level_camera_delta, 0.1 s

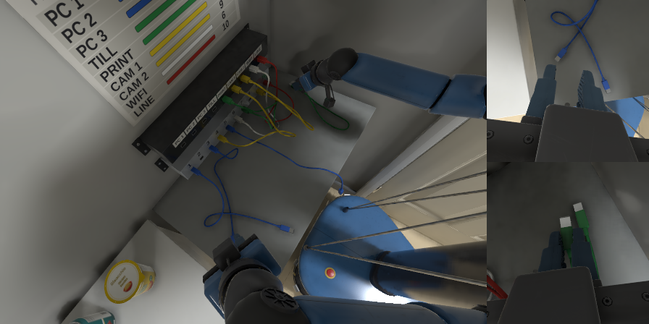R 118 603 577, -36 78 51, 82 0 58, 13. L -74 422 28, -29 88 38, 79 0 61, 28. Base. Camera 1464, -11 90 43, 99 13 0

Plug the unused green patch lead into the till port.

R516451484501497499487 L500500500 B500500500
